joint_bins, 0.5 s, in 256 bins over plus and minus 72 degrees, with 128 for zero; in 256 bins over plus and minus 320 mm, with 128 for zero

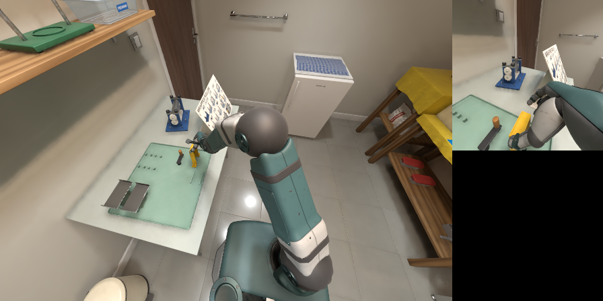R joints -45 37 109 -16 51, 483 477 160, -7 60 -80, 99 11 0, 47, tips 15 4 124, 15 89 125, 7 44 74. Torso joints 660. Base. Camera 13 189 803, 59 13 -80, 21 -98 0

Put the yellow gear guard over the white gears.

128 129 127 128 128 125 128 128 128 128 128 128 128 128 128 128 128 128 128
